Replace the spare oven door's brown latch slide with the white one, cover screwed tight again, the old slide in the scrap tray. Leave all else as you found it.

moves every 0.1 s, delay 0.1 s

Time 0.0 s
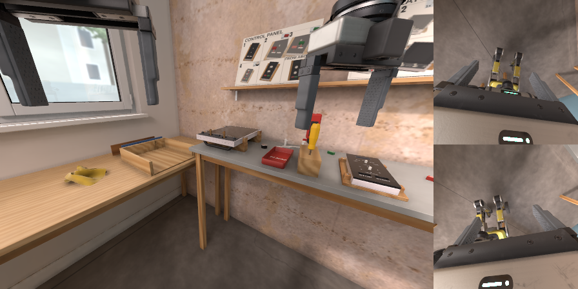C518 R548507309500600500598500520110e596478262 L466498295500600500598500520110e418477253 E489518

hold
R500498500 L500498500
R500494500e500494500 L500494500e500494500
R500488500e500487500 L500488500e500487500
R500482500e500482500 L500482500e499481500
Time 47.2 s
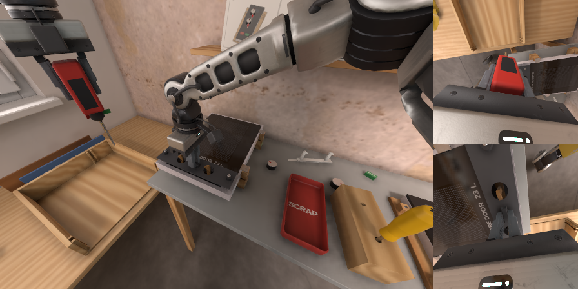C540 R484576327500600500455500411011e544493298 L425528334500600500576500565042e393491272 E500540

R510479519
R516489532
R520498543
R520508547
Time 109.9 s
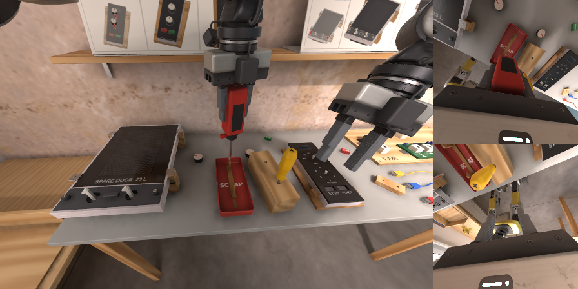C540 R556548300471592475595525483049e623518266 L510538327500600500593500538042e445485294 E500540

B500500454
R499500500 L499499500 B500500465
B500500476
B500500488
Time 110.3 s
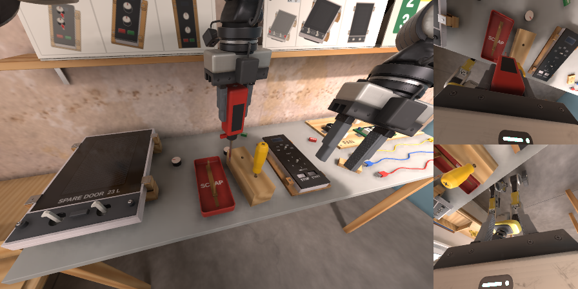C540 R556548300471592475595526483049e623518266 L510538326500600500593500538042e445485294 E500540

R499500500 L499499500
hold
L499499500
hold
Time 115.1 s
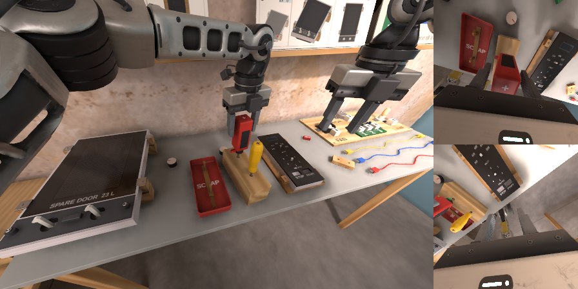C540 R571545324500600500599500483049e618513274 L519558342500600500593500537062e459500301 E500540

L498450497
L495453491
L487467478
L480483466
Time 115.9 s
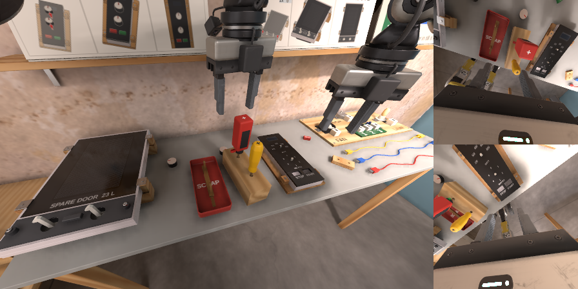C540 R571545324500600500599500483049e618513274 L510534327500600501593500537062e447484294 E500540

hold
hold
hold
hold
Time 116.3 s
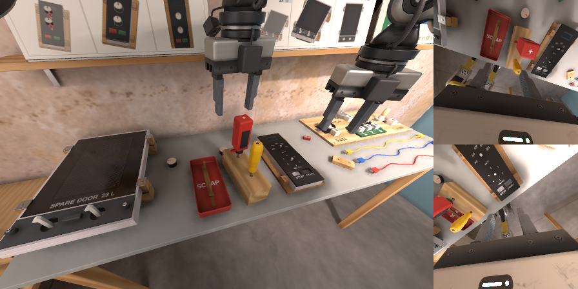C540 R571545324500600500599500483049e618513274 L510534327500600500593500537062e446484294 E500540

L500500500
hold
hold
hold
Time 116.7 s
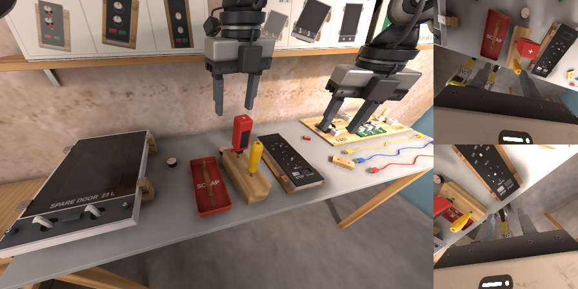C540 R571545324500600500599500483049e618513274 L510534326500600500593500537062e446484294 E500540

hold
hold
hold
hold
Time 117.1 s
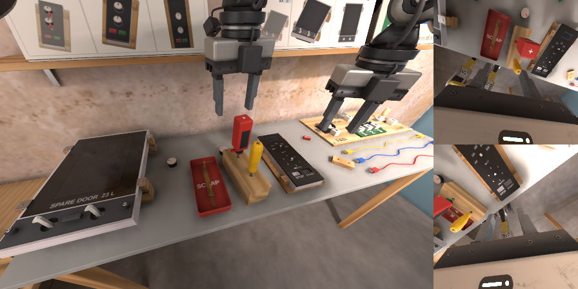C540 R571545324500600500599500483049e618513274 L510534326500600500593500537062e446484294 E500540

done
